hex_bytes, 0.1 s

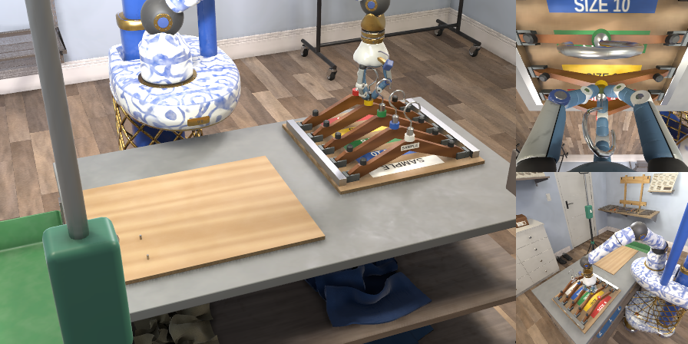R 278 800 1757, 0 100 0, -98 0 17, 10, tips 0 -14 145, 10 6 145, -11 8 146. Base. Camera 921, -1 51 86, 100 2 0

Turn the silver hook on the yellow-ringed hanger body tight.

800800800800800800FFF7FA7DA80D82D8148137D482E81A800800800
